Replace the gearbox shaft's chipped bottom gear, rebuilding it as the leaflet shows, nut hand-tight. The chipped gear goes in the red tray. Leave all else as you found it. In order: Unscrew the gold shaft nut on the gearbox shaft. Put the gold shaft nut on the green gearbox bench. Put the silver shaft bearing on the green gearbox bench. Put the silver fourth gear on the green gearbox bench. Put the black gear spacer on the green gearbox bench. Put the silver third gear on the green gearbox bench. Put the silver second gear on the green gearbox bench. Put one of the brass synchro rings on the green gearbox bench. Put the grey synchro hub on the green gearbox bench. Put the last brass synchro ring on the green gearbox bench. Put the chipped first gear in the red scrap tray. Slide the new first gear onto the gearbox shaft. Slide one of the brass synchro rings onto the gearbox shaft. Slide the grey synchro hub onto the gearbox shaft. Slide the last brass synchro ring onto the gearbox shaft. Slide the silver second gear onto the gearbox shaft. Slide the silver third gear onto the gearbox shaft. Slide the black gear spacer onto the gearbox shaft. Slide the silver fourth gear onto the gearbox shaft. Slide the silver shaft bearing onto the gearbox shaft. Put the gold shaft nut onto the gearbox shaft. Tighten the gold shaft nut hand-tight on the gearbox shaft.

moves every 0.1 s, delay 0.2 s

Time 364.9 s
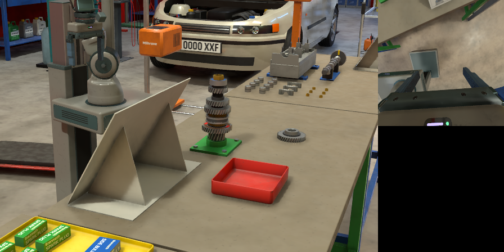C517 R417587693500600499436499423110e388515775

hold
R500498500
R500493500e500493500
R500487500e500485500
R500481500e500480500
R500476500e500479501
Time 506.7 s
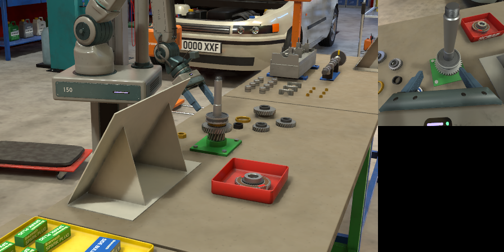C517 R518622694561570463448500415091e467495727

R530517543500489500500e524516515
R529517543501489500500e522516514
R528516543501489500495
R528516543500489500500
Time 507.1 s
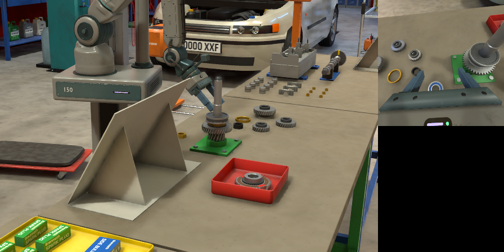C517 R532630716566570474464500407086e479503736

R529516543500489500500
R529517543500489500500
R528516542500489500495
R526515540500489500500
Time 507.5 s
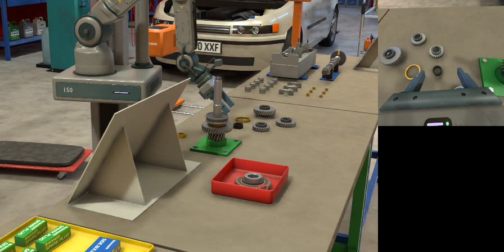C517 R543636732569570484478500402081e486508741

R524514537501491500500
R518510528501493500500
R511506518500495500500
R505503508
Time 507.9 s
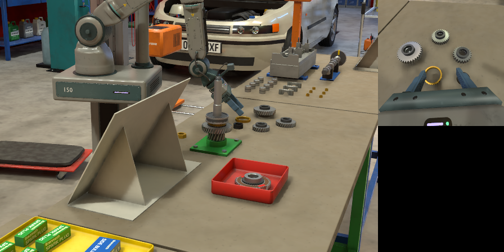C517 R555643749571571495493500400076e493516747

hold
R500500500
hold
hold
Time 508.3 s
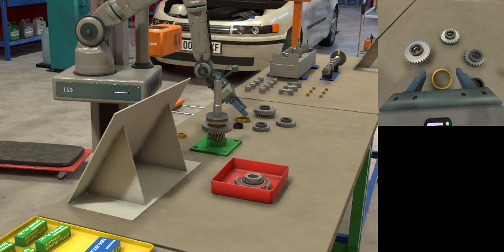C517 R558644754571571498498500400076e494518749

R499506500
R499512500
R500514500
R500512499
R499507499
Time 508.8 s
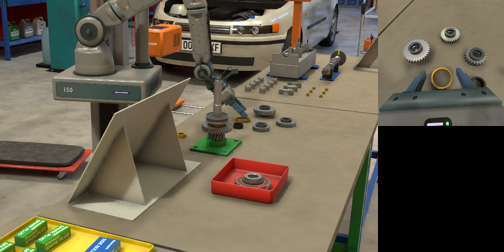C517 R558648754571571498497500400076e496522748

R499502500
hold
hold
R500500500500500500466
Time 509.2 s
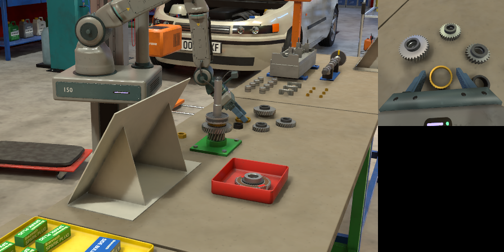C517 R558651754571571498497500400076e497524748

hold
hold
hold
R500498500
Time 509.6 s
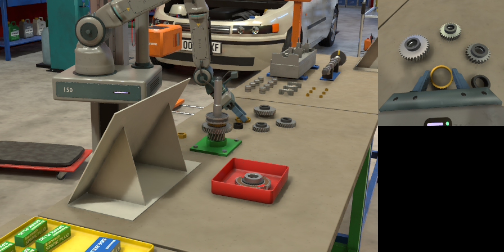C517 R558651754571571498497500400056e497524748

R500492500
R499483498e492486503
R496473490500502499500
R493466482500504500500
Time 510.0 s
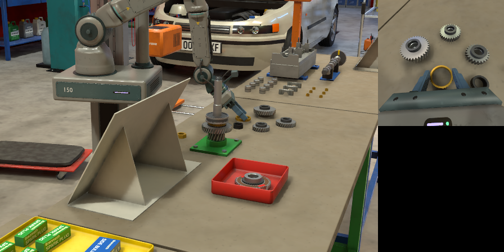C517 R558647754571571498497500400056e496521749

R490463472500506500500
R487463466500507500500
R486464463500508500500
R486464463500508500500
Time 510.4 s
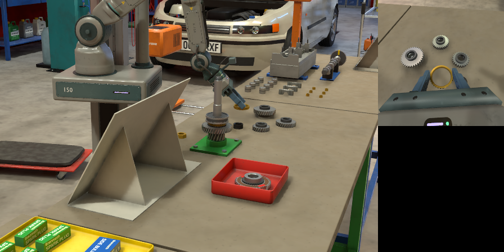C517 R553632743571570492489500401056e485507745

R486464463500508500500
R486464463500508500500
R486464463500508500500
R486464463500509500500
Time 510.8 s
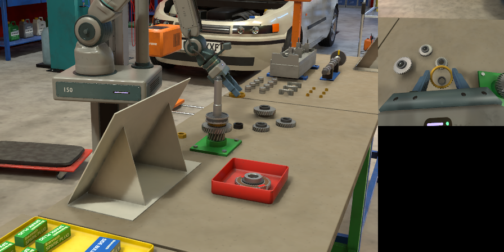C517 R547616727569570484477500403056e471495741

R486464463500509500500
R487464463500508500500
R486464463500508500500
R486464463500508500500
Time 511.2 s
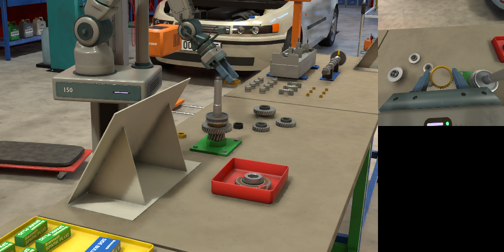C517 R541602713567570476467500406056e460487740

R486466462500508500500
R485470461500509500500
R485479459500509500500
R485489460500509500500
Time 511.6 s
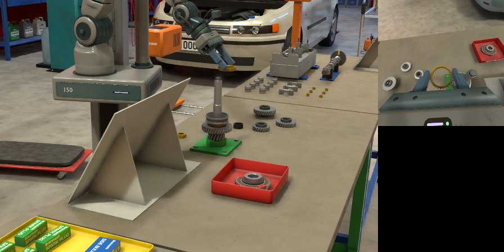C517 R534586694563571467454500411056e444480740

R486503464499508500500
R488515471499507500500
R493525484
R497532494
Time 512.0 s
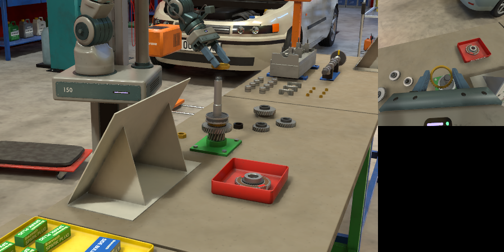C517 R528586679559570460443500418056e444481736

R499540499
R501546501
R500547501e533524482
R499544501
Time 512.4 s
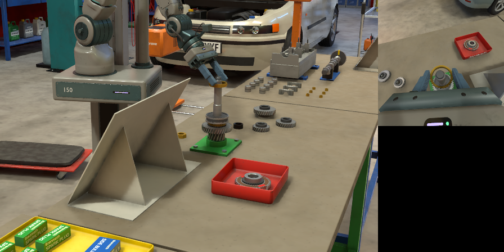C517 R527600677558570459443500418056e451485730

R499533501
R500521500
R500510500
hold
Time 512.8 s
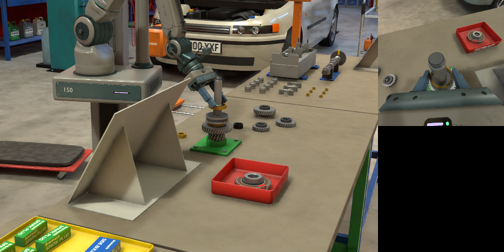C517 R528618677558570459443500418056e465496722

hold
hold
R499504501
R499509501
R499511500
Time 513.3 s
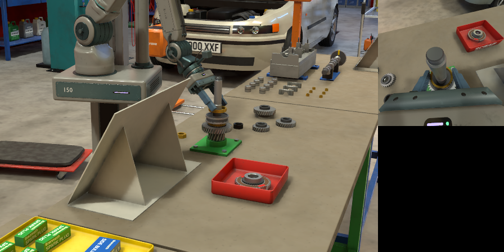C517 R528619677558570459443500418056e465497721

R500509500
R500505500
hold
hold
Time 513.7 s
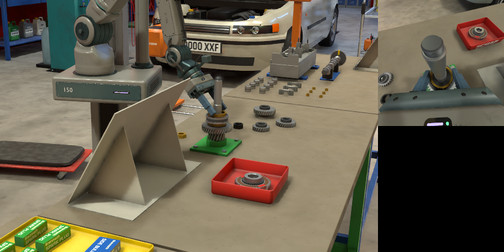C517 R528623677558570459443500418056e468500720

R499502501500500500520
hold
hold
hold
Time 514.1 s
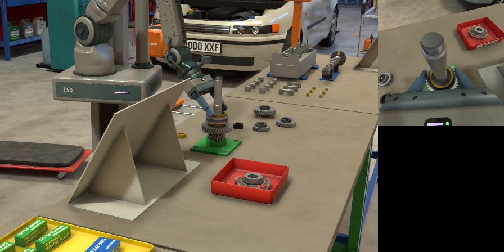C517 R527624678558570459443500418076e468500719

R497498502
R491497506
R482495514
R474493523
